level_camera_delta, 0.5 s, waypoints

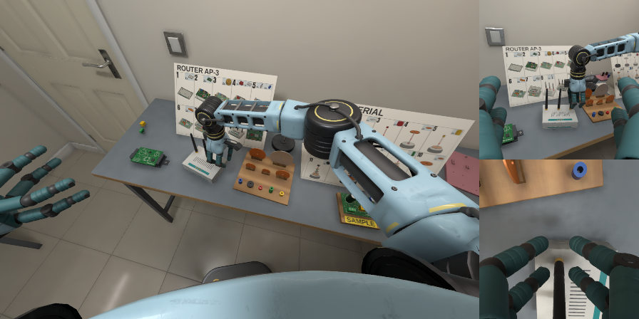R -65 538 382, 7 100 -4, -47 0 -88, 20, tips 19 -18 131, 19 18 131, -19 18 131, -19 -18 131. L -339 279 168, 59 7 80, 80 -7 -59, 112, tips 19 66 131, 19 -66 131, -19 -66 131, -19 66 131. Base. Camera 1460, 0 81 58, 100 0 0

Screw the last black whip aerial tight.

R500507500500500500485t500508501i500492500m500494500r500507500 B500500500
